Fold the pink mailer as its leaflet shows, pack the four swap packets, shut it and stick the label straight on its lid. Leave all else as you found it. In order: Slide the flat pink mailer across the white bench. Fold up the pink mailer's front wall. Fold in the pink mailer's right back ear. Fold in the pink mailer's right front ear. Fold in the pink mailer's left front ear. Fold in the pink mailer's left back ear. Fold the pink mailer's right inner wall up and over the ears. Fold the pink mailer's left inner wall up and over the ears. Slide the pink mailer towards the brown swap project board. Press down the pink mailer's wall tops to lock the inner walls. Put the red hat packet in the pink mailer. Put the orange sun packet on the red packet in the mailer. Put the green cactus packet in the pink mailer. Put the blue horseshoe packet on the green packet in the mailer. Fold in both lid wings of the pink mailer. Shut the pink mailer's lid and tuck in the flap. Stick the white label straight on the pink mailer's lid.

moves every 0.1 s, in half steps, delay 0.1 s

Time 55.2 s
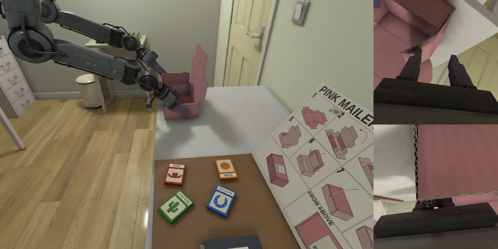C536 R500620433567574508485503599013e393537395 L476602491571568481485540590053e355527487

L579538469512500501500e567534512
L565534477524500503500e560524493
L538530482531498506500e542514493
L514524492533498507500e523508506
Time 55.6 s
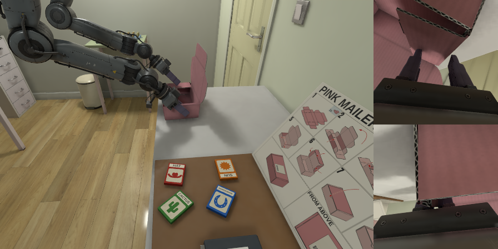C536 R500620433567574508485503599013e393536395 L491609484570570489485530594053e369534488

L497516499522500504500e509504509
L496508500508500502500
hold
hold
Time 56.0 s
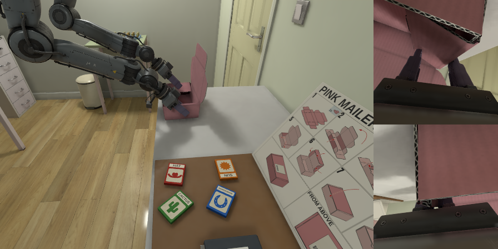C536 R500620433567574508485503599013e393536395 L492611483568573498484517597054e372535489

L497516506515504503494
L497530511530508505500
L495538516534504504500
L495538521532500505500
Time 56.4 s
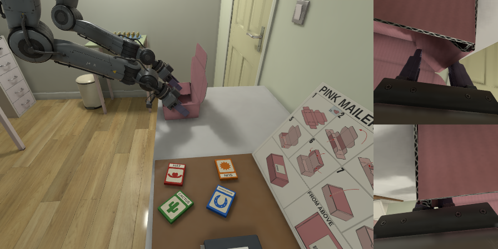C536 R500620433567574508485503599013e393536395 L492615485567574506487504599053e374535489

L496524518528500505494
L497508515522500504500
L497502515520500503494
L497500515517500502500
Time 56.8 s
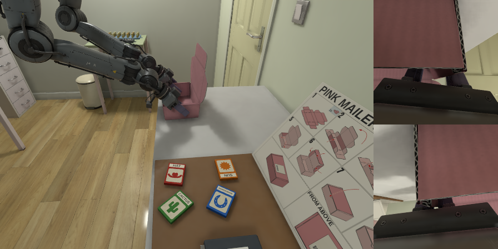C536 R500620433566574509484503599013e393536395 L491619488565573520487484598037e378536488

L498500513512498501494
L499500507503498501500
L500498504493498499494
L501498502483500498500
